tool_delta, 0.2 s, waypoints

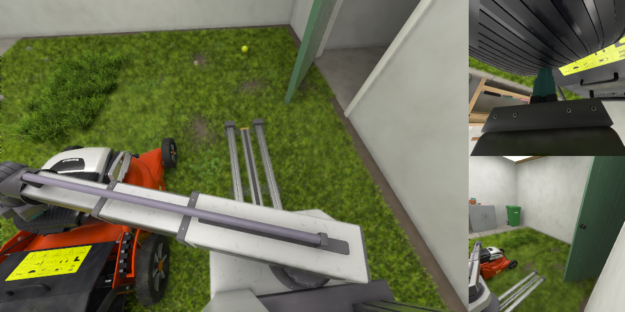R -618 563 152, -36 91 -21, 83 21 -52, 0. Base. Camera 995, 0 84 54, 100 0 0

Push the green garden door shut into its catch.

R500502488520499497501 B500500500
